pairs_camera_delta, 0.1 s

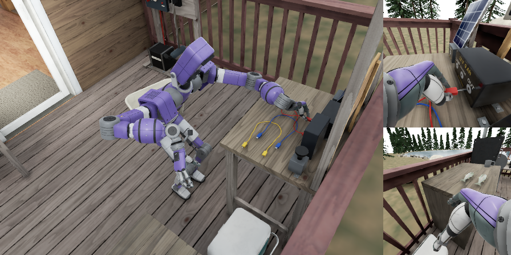R 13 215 1325, 62 66 42, -32 70 -63, 96, tips 15 -12 123, 21 106 124, 4 106 125, -13 107 122. L 650 -57 1642, 55 76 34, -55 64 -54, 4, tips 14 -33 123, 16 -59 125, 7 -45 62, -10 -43 56. Base. Camera 1256, -10 -69 -72

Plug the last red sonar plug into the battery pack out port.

R: position x=+0 y=+0 z=+0 thumb thumb_x=+0 thumb_y=+0 thumb_z=+0 index index_x=+0 index_y=+0 index_z=+0 ring ring_x=+0 ring_y=+0 ring_z=+0 | L: position x=+1 y=+0 z=+0 rotation rx=-0.3 ry=-2.1 rz=-2.2 grip=-4 thumb thumb_x=+6 thumb_y=-32 thumb_z=-15 index index_x=+6 index_y=+33 index_z=-18 middle middle_x=+0 middle_y=+0 middle_z=+0 ring ring_x=+0 ring_y=+0 ring_z=+0 | base forward=+0 left=+0 turn_left=+0.0
